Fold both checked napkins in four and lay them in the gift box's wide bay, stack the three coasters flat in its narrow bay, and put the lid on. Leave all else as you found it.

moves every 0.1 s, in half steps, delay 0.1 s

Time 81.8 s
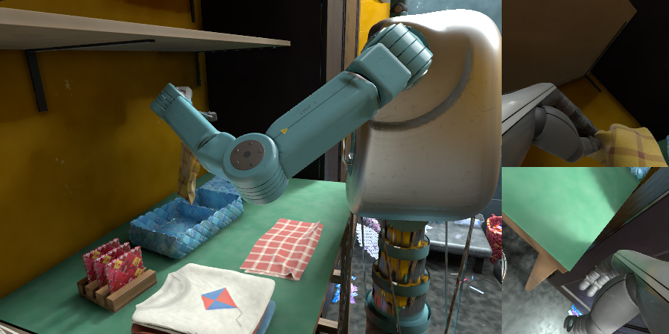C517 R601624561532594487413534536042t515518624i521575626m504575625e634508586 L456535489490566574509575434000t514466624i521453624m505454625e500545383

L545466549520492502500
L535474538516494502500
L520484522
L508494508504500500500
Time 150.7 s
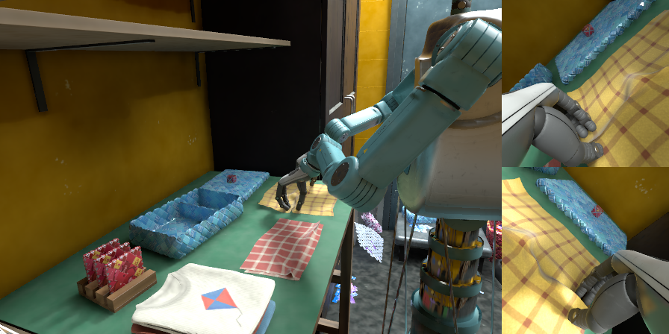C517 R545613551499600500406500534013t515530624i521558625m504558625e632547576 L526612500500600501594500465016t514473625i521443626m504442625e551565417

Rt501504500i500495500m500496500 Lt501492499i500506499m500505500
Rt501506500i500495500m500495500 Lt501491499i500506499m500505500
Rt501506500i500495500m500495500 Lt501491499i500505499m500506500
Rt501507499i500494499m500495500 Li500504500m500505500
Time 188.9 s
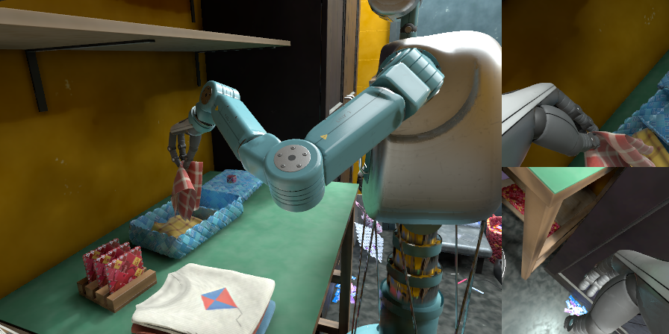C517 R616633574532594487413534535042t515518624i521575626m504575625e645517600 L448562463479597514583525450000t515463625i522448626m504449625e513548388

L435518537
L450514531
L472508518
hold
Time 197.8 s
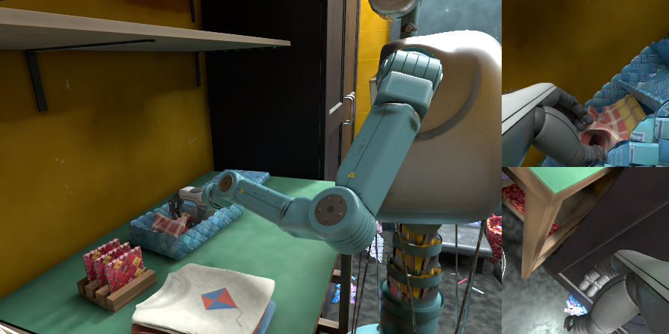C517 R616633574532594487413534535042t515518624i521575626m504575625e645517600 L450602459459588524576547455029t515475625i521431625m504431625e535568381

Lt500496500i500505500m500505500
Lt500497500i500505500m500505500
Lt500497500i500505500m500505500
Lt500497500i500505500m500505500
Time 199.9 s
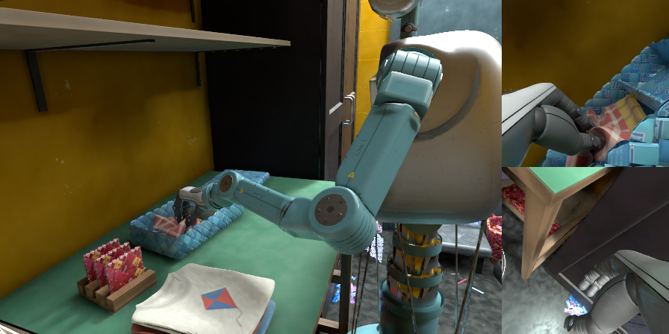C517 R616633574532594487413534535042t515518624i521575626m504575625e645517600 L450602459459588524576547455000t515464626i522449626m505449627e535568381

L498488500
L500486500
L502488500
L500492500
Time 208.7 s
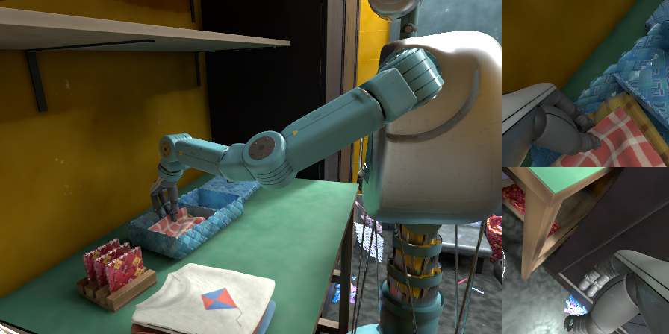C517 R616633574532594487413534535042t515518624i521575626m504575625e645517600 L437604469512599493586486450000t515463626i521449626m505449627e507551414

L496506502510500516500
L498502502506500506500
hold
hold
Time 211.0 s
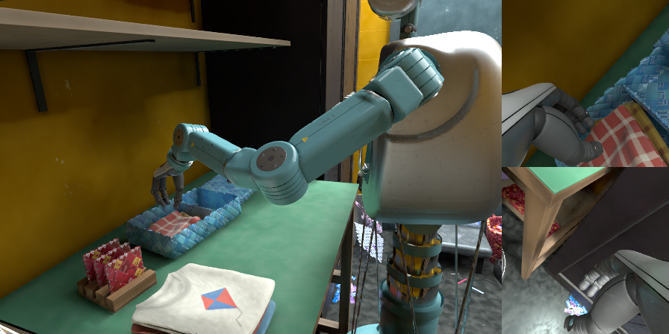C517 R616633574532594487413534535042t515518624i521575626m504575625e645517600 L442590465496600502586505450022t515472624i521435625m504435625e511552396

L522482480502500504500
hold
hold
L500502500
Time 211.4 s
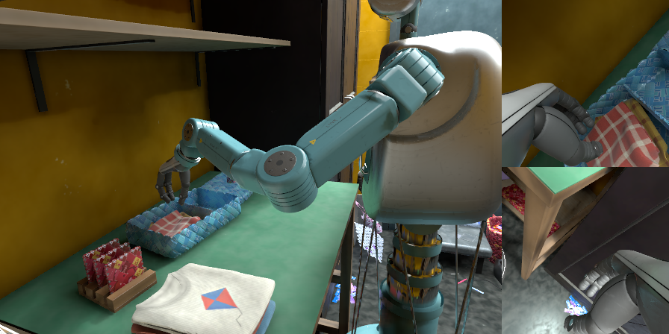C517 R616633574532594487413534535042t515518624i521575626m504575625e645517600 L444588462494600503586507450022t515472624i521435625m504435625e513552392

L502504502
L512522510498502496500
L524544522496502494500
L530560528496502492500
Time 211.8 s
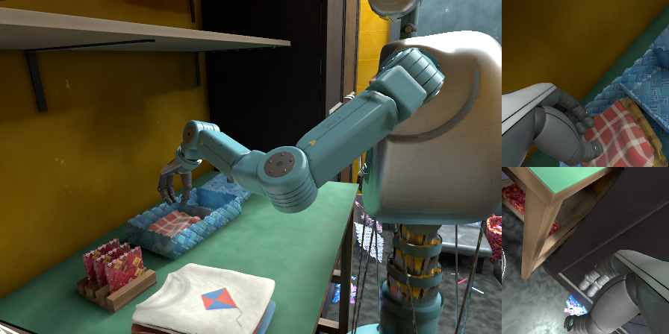C517 R616633574532594487413534535042t515518624i521575626m504575625e645517600 L447592465496600502586504449022t515472624i521435625m504435625e514554394

L530562526496502492500
L520558518
L510554508498502498500
L502548502
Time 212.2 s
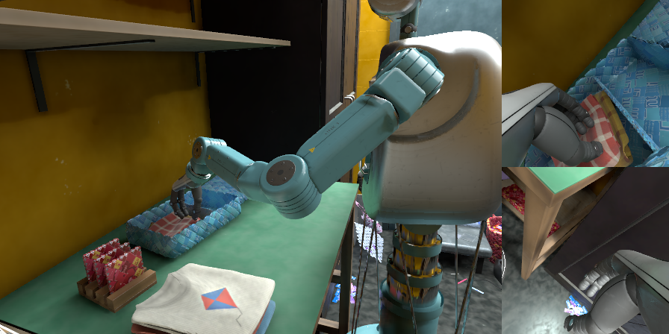C517 R616633574532594487413534535042t515518624i521575626m504575625e645517600 L451605469500600500585500448022t515472624i521435625m504435625e516559397

L500544500
L500528500
hold
hold
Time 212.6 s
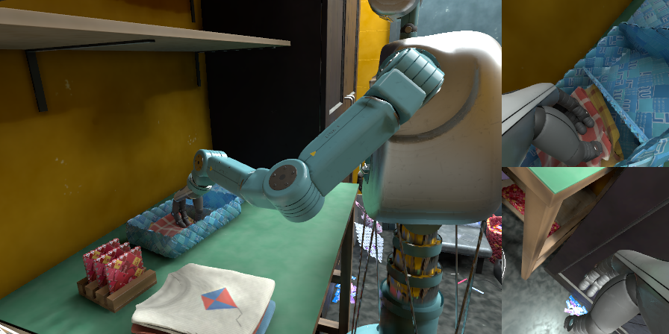C517 R616633574532594487413534535042t515518624i521575626m504575625e645517600 L451610469500600500585500448021t515471624i521435625m504435625e517560398

hold
L500478498t501507500i500493500m500494500
L500444498t501515500i500486500m500488500
L496410498t501520500i500482500m500484500e480466488
L498396494502498500500t500518500i500483500m500483500e478460482
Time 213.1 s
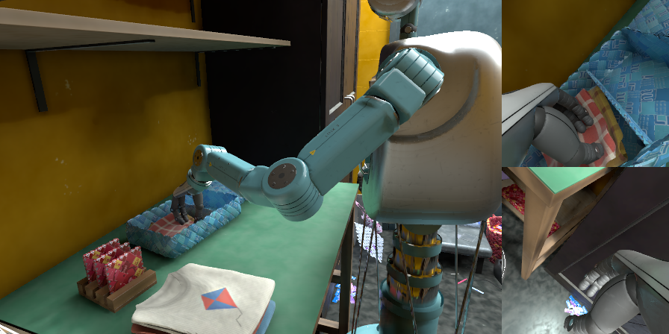C517 R616633574532594487413534535042t515518624i521575626m504575625e645517600 L451602468500600500585500448039t516480624i521425625m504427625e514557397

L500410464512486502500t500517500i500484500m500482500
L503438428524474504500t499516500i500484500m500482500
L507468398532464506500t500517499i500486500m500482500
L510486384536456506500t500513498i500490499m500486500
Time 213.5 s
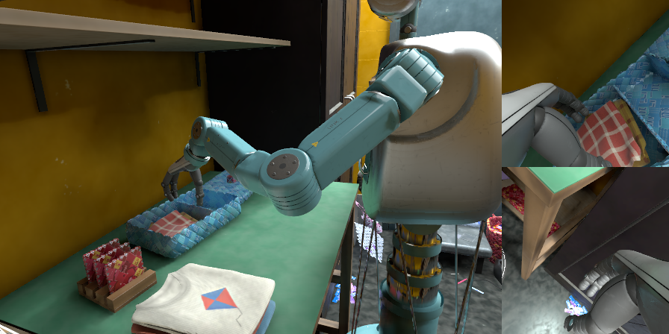C517 R616633574532594487413534535042t515518624i521575626m504575625e645517601 L451586459496599511591508460083t515502625i521404626m504404625e519553382

L512496378538454507500i500493499m500492500
L512496380538456509500
L512496390534460508500e575448411
L509498402532462506500e563442429
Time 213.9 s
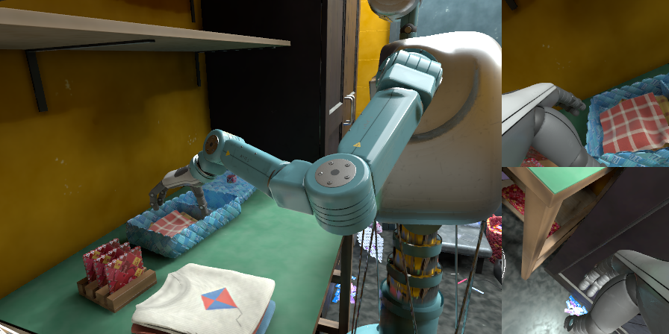C517 R616633574532594487413534535042t515518624i521575626m504575625e645517600 L454584434483592534598520495096t515512623i521395624m504394626e537546360

L509500410530466506500e559452447
L509502416528468506500e565484463
L511502416528468504500e576520477
L511502406530464504500e590548489
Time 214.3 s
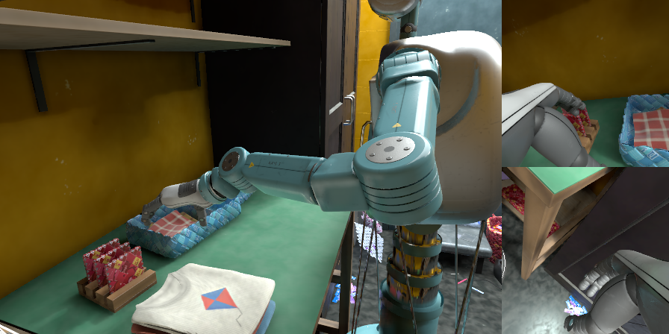C517 R616633574532594487413534535042t515518624i521575626m504575625e645517600 L455583416468582548595523523096t515512623i521394624m504394626e550541351

L511500392534458506500e600560501
L508504388536454508500e596568517
L503510398538452509500e578576533
L485524434538452509500
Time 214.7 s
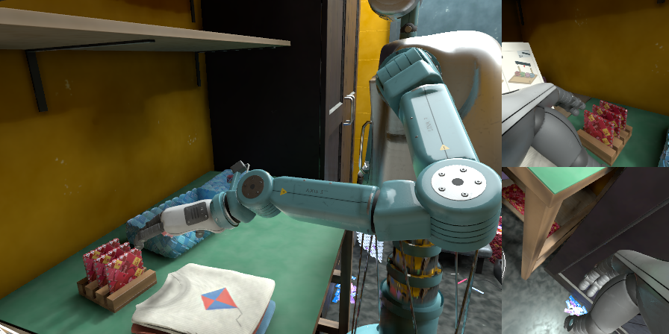C517 R616633574532594487413534535042t515518624i521575626m504575625e645517600 L456583395449567554581518555096t515512623i521394624m504394626e569554354

L460542479538452509500
L448550517534458508500
L450546533528468506500
L466530530518480504500
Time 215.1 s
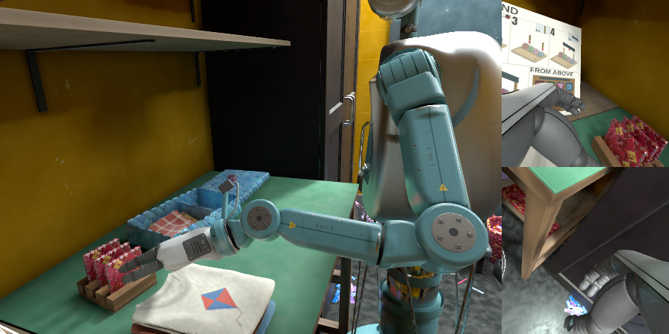C517 R616633574532594487413534535042t515518624i521575626m504575625e645517600 L448590390428549550559503581096t515512623i521394624m504394626e567577376

hold
L498502504
hold
hold
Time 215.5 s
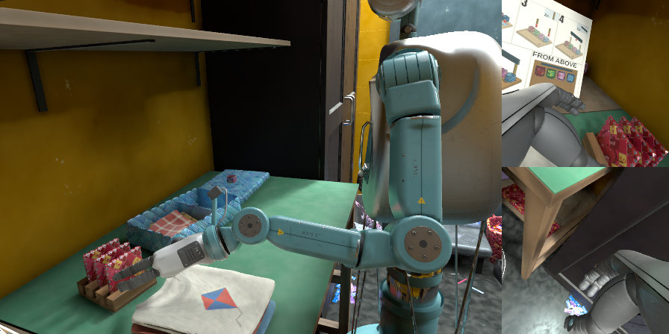C517 R616633574532594487413534535042t515518624i521575626m504575625e645517600 L445593393425545548554500584096t515512623i521394624m504394626e566580381

hold
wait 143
L486510508
L474520518
L466526524
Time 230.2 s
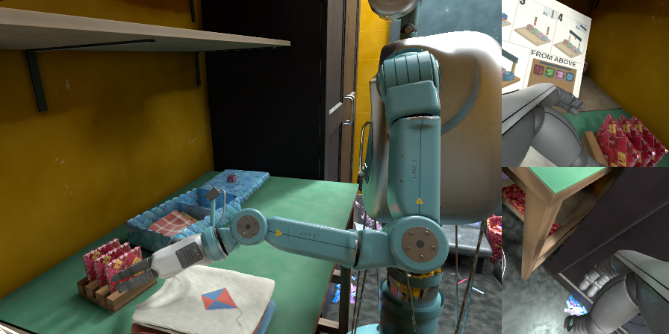C517 R616633574532594487413534535042t515518624i521575626m504575625e645517600 L442595395425545548554500584096t515512623i521394624m504394626e563581383

L466528522
L466526522500498500500
L468526522e468504530
L470524522
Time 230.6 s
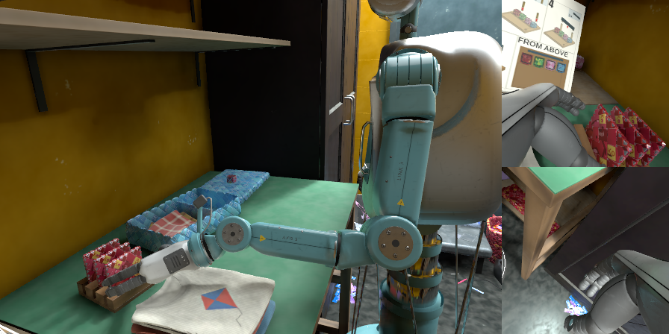C517 R616633574532594487413534535042t515518624i521575626m504575625e645517600 L435601400425545548553500585096t515512623i521394624m504394626e556583390

L472520516
L484514510
L494506504
hold
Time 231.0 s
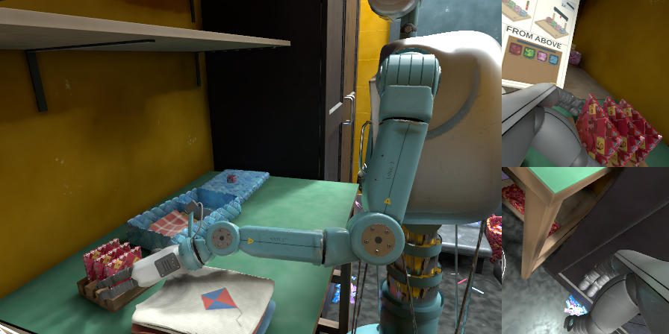C517 R616633574532594487413534535042t515518624i521575626m504575625e645517600 L431604402425545548553500585096t515512623i521394624m504394626e553583393

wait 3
Lt500492502i500507501m500503500
Lt500489502i500509501m500505500
Li500508501
Lt500494500i500506500m500505500
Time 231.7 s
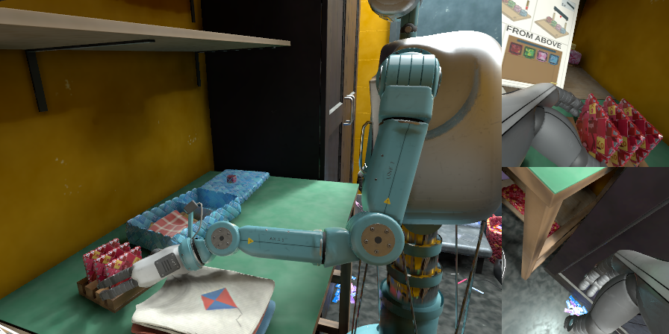C517 R616633574532594487413534535042t515518624i521575626m504575625e645517600 L431604402425545547553500585090t515504625i521402625m504397625e552583393

Lt500499500i500505500m500505500
Lt500502500i499500500
Lt500501500i500499500m500505500
Lm500505500
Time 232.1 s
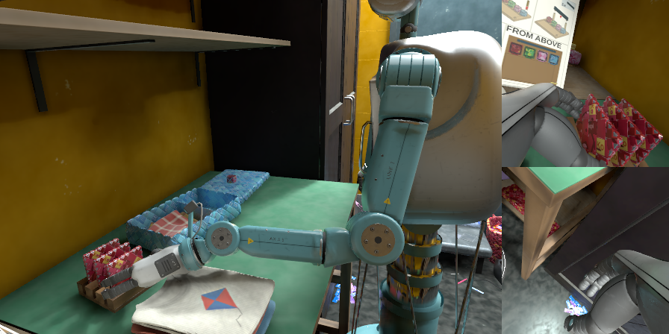C517 R616633574532594487413534535042t515518624i521575626m504575625e645517600 L431604402425545547553500585086t515504624i521404625m504402625e552583393

Lm500505500
Lt500498500i500502500m500499500
Lt500492501i500505501m500501500
Lt500487502i500508501m500502500
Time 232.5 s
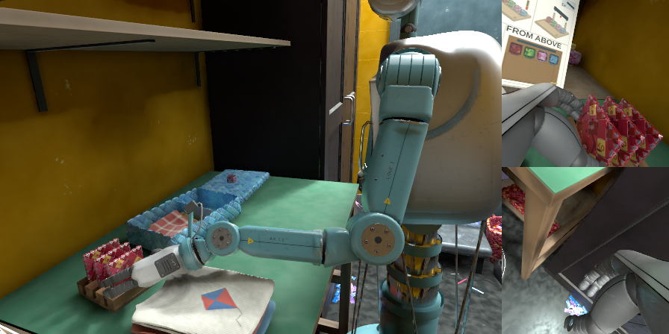C517 R616633574532594487413534535042t515518624i521575626m504575625e645517600 L431604402425545547553500585084t515504624i521405625m504405625e552583393

L500496500t500486502i500509501m500505500
L500472500
L504448496t500488501i499510501m500506500
L516432488
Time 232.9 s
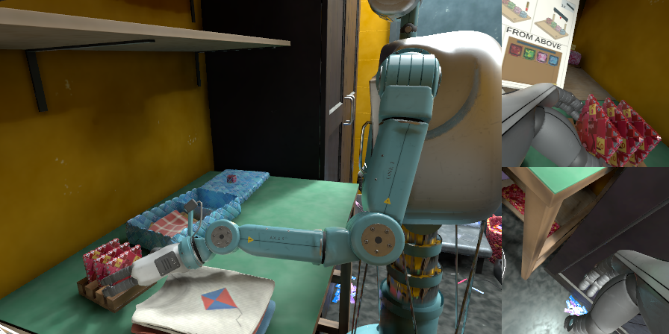C517 R616633574532594487413534535042t515518624i521575626m504575625e645517600 L431600402425545547553500585079t515500625i521407626m504405625e553582391

L530430484498502500500
L542434505488510498500
L548446529476518496500e521474442
L545462563464528492500
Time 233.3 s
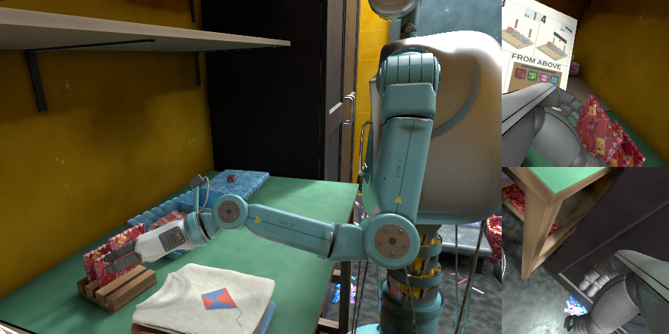C517 R616633574532594487413534535042t515518624i521575626m504575625e645517600 L438586401427549548557504582079t515501625i521408626m504406626e557578381

L539474587456534489500
L533480600452538489500
L533480602452538489500
L535480600452538489500e440466487
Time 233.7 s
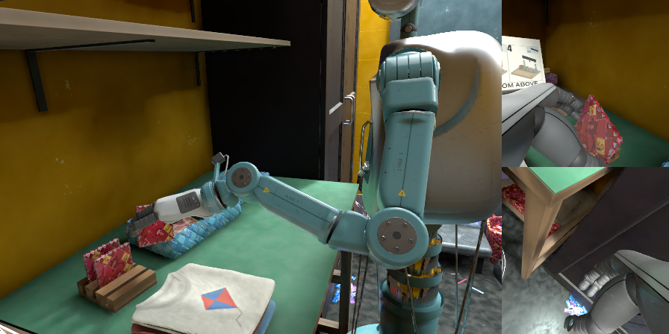C517 R616633574532594487413534535042t515518624i521575626m504575625e645517600 L447581419443569544575523562079t515501625i521408626m504407626e552573376

L535482600452538487500
L531488600450538487500
L527494602452538489500
L523504604452538489500
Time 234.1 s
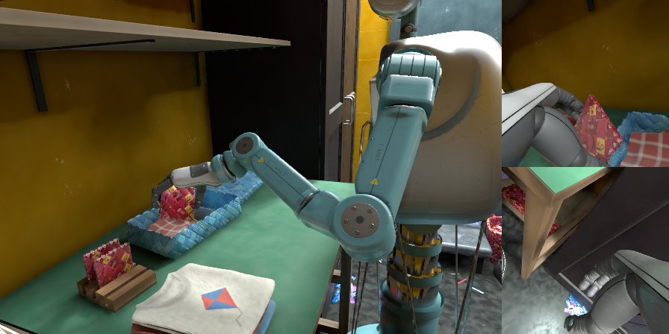C517 R616633574532594487413534535042t515518624i521575626m504575625e645517600 L454579440460587529590532529079t515501625i521408626m504407626e537568380

L517514606452538487500
L513520606452538487500
L513524606452538489500
L513526608454538489500e447484595
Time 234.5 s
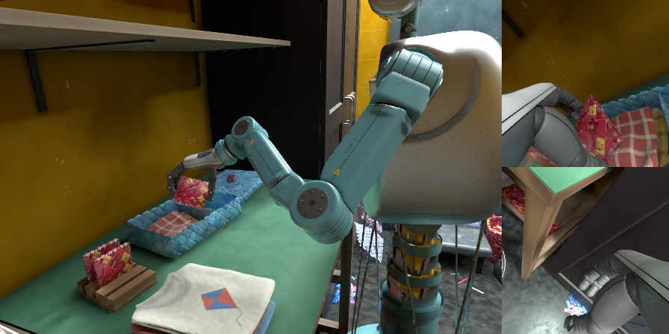C517 R616633574532594487413534535042t515518624i521575626m504575625e645517600 L458582462473596505596528492079t515501625i521408626m504407626e524567397

L513526608454538489500e453478601
L513526606454536489500e461474605
L515526600456534489500
L513520582464528492500
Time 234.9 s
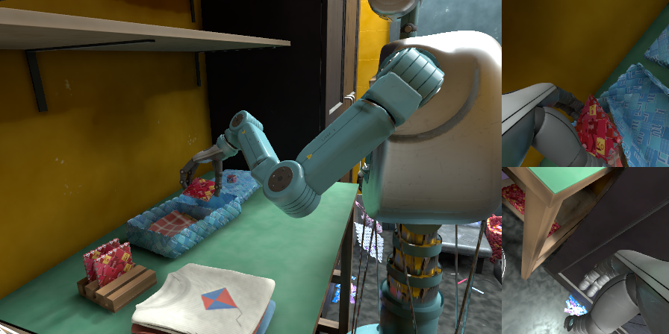C517 R616633574532594487413534535042t515518624i521575626m504575625e645517600 L460588483478595478591511460079t515501625i521408626m504407626e515562419

L509514560474522494500
L504508532486512498500
hold
hold
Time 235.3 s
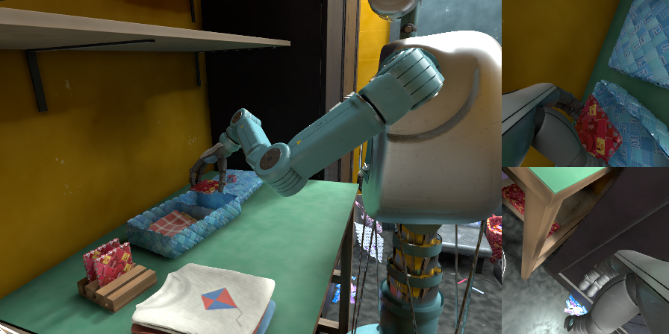C517 R616633574532594487413534535042t515518624i521575626m504575625e645517600 L462591494478591465585500447079t515501625i521408626m504407626e514559429

hold
L500522500
L500546500
L500564500
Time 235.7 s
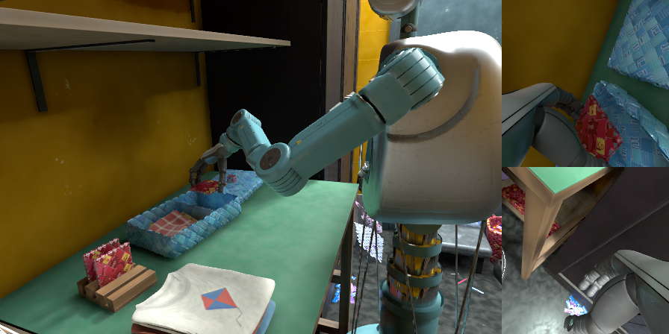C517 R616633574532594487413534535042t515518624i521575626m504575625e645517600 L462594493478591465585500447079t515501625i521408626m504407626e515561428

L500568498500502500500
L500560498i500507501
L500546500
L502536500
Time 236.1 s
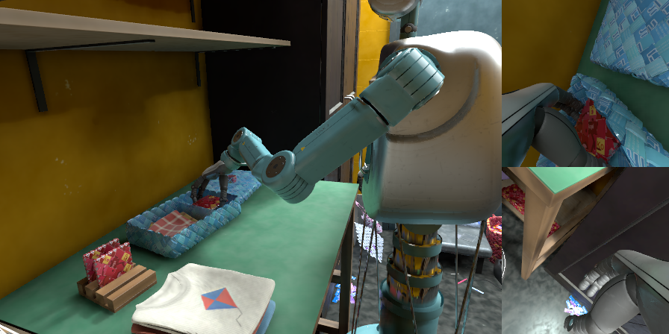C517 R616633574532594487413534535042t515518624i521575626m504575625e645517600 L462607493478591465585500447079t515501625i521407626m504406626e518565428

L500528500
L500516500
hold
hold
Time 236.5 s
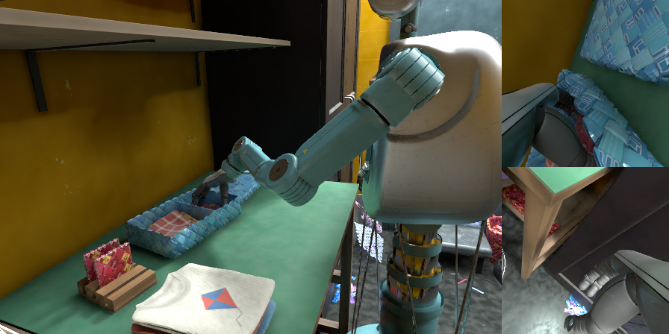C517 R616633574532594487413534535042t515518624i521575626m504575625e645517600 L462611493478591466585501447079t515501625i521407626m504406626e519566428

L500504498500500498500
hold
Lt500491501i501506500m500503500
Lt500497500i500502500m500501500
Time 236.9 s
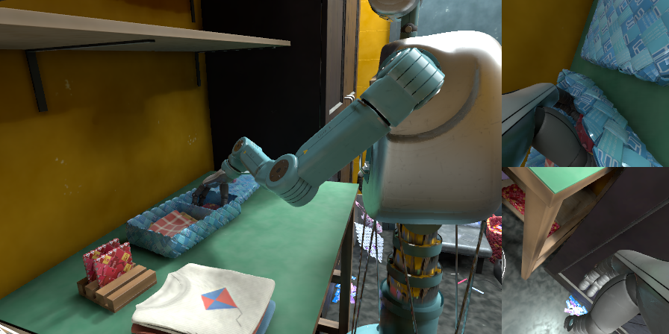C517 R616633574532594487413534535042t515518624i521575626m504575625e645517600 L462611493478591466585501447079t515501625i521407626m504406626e519566428

Lt500501500i500499500m500499500
Lt500501500i500498500m500499500
Lt500501500i500498500m500498500
Lt500501500i500497500m500497500
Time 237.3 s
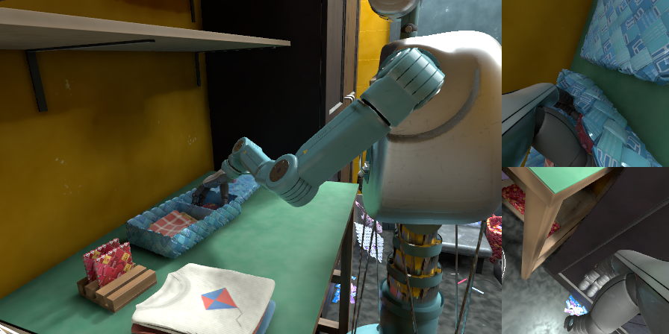C517 R616633574532594487413534535042t515518624i521575626m504575625e645517600 L462611493478591466585501447083t515504625i520406626m504405626e519566428

Lt500505500i500496501m500493500
Lt500508499i501489499m500490500
L500502500i502489497
Li502491497
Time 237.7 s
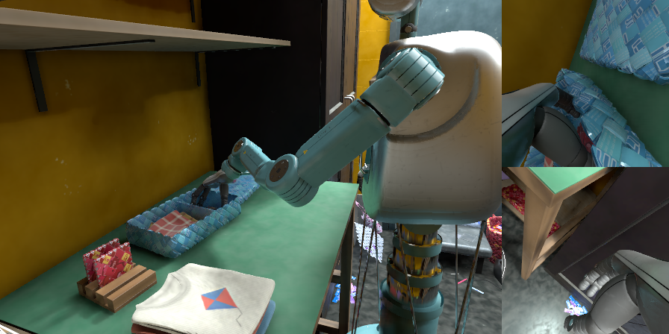C517 R616633574532594487413534535042t515518624i521575626m504575625e645517600 L462612493478591466585500447096t515511623i521397625m504395626e519566428

Li502493497
hold
Li500499500
Li499501500
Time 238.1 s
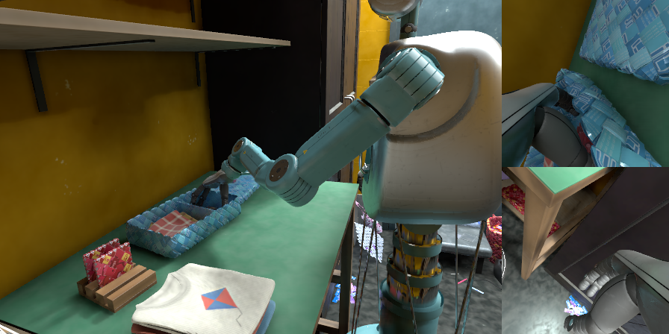C517 R616633574532594487413534535042t515518624i521575626m504575625e645517600 L462612493478591466585500447096t515512623i522393624m504394626e519566428

hold
hold
Lt500501500
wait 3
L500496500
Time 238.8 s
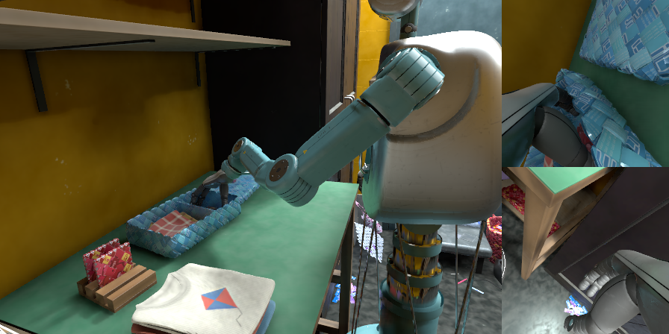C517 R616633574532594487413534535042t515518624i521575626m504575625e645517600 L462611493478591466585500447096t515513623i521394624m504394626e519566428

L500472500
L500442500e482480496
L500420500
L498412496500498500500
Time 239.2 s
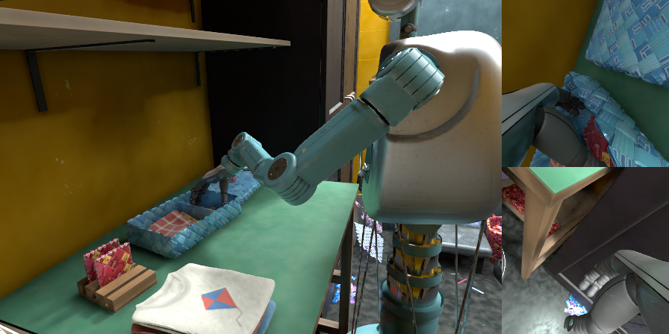C517 R616633574532594487413534535042t515518624i521575626m504575625e645517600 L462603493478591466585500447096t515513623i521394624m504394626e516563427

L498418476510492502500
L497430452520484504500
L493450420534474506500
L491466398544466509500
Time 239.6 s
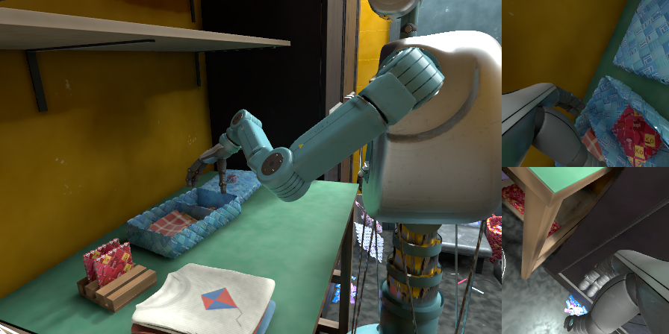C517 R616633574532594487413534535042t515518624i521575626m504575625e645517600 L462587487478594474588508454096t515513623i521394624m504394626e515562417

L494474388548462511500e534522382
L494476386548462511500
L494478388548462511500
L494478388548462511500
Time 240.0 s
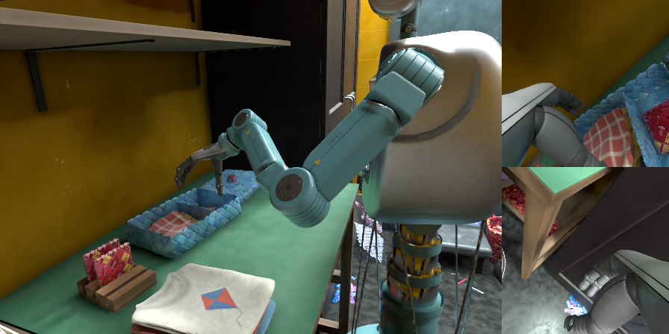C517 R616633574532594487413534535042t515518624i521575626m504575625e645517600 L460581464474597502595526485096t515513623i521394624m504394626e525566393

L490484390548462511500
L483494392548462511500
L475508396548462511500
L467520400548462511500e573508453
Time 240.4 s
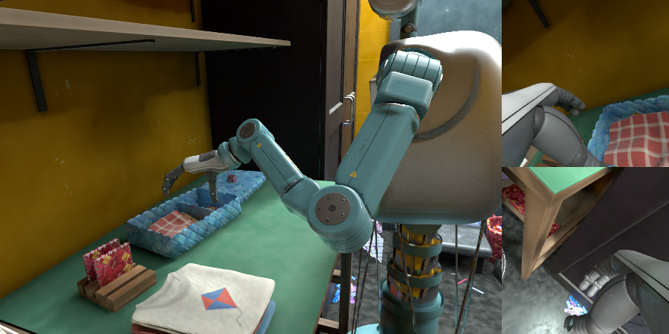C517 R616633574532594487413534535042t515518624i521575626m504575625e645517600 L457578442462589527592532522096t515513623i521394624m504394626e540567375

L459532403548462511500e568516475
L457536405548462511500
L457538405548462511500
L457538405548462511500
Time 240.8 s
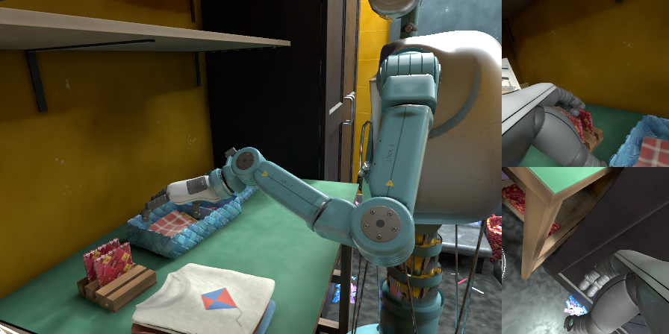C517 R616633574532594487413534535042t515518624i521575626m504575625e645517600 L448584422446572544579524556096t515513623i521394624m504394626e553572373

L457540407548462511500e531538538
L459538413546464511500e517534542
L467532430538470509500e507528540
L475522450526476506500e500520534
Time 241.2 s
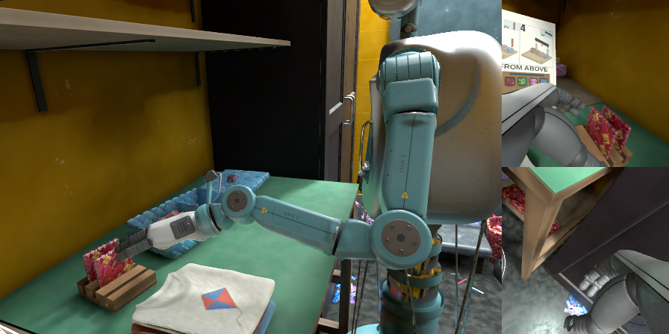C517 R616633574532594487413534535042t515518624i521575626m504575625e645517600 L439591403430552549560506580096t515513623i521394624m504394626e558578381

L486512476514486504500e498512522
L496504494e500504512
Le500502504
hold
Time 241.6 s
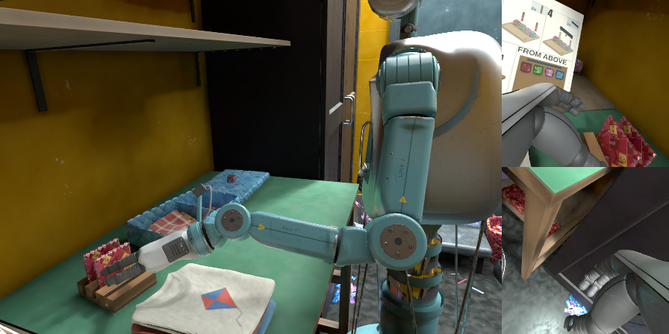C517 R616633574532594487413534535042t515518624i521575626m504575625e645517600 L437593398424545547553500585096t515513623i521394624m504394626e557580383

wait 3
L500500500
hold
hold
L482514510
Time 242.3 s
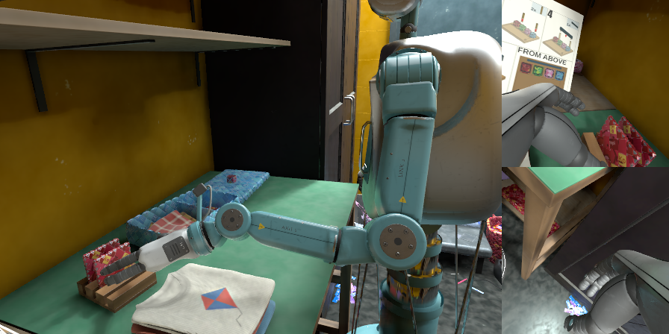C517 R616633574532594487413534535042t515518624i521575626m504575625e645517600 L437593398424545547553500585096t515513623i521394624m504394626e557580383

L466528522
L456534529
L458534527
L460532525
